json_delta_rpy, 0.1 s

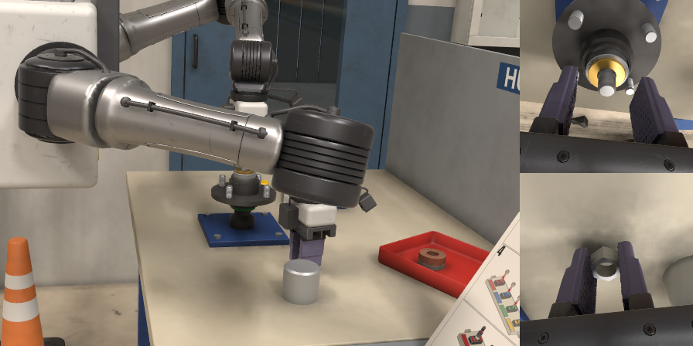R 425 -164 28, 0 0 -100, 18 -98 0, 23. L 356 27 155, 0 0 -100, -1 -100 0, 50. Base. Camera 89 -1163 471, 23 93 -28, 97 -23 6

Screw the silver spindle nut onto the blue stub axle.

{"right": {"position": {"x": -0.1, "y": 0.1, "z": 13.3}, "rotation": {"roll": 0.0, "pitch": 0.0, "yaw": 10.6}, "grip": 0.00}, "left": {"position": {"x": 3.8, "y": 9.8, "z": 9.2}}}
